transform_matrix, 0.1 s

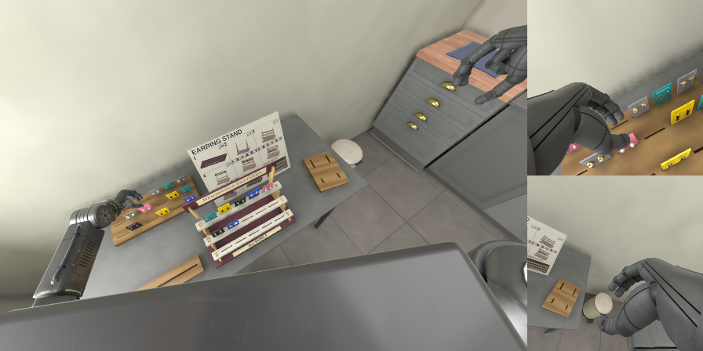R 360 -399 1371, 0 0 -100, 100 0 0, 36, tips 13 15 104, 20 63 105, 5 63 105, -9 34 56, -18 32 50. L 474 417 891, 13 -27 -95, -92 -40 -2, 19, tips 13 -24 105, 20 -55 105, 6 -55 106, -8 -33 55, -18 -33 50. Base. Camera 119 -10 1575, 51 -7 -86, -14 -99 0
right matrix: -0.004 1.000 0.004 0.360 1.000 0.004 0.004 -0.399 0.004 0.004 -1.000 1.371; gripper: 0.036; thumb: 0.013 0.015 0.104; index: 0.020 0.063 0.105; middle: 0.005 0.063 0.105; ring: -0.009 0.034 0.056; little: -0.018 0.032 0.050
left matrix: 0.380 -0.915 0.134 0.474 -0.875 -0.403 -0.269 0.417 0.300 -0.015 -0.954 0.891; gripper: 0.019; thumb: 0.013 -0.024 0.105; index: 0.020 -0.055 0.105; middle: 0.006 -0.055 0.106; ring: -0.008 -0.033 0.055; little: -0.018 -0.033 0.050
base: 0.000 0.000 0.000

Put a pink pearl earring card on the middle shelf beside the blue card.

right matrix: -0.004 1.000 0.003 0.360 1.000 0.004 0.005 -0.400 0.005 0.003 -1.000 1.371; thumb: 0.013 0.014 0.104; index: 0.020 0.064 0.105; ring: -0.008 0.034 0.055; little: -0.017 0.032 0.049
left matrix: 0.376 -0.919 0.120 0.475 -0.873 -0.395 -0.285 0.431 0.309 0.003 -0.951 0.865; middle: 0.006 -0.055 0.105
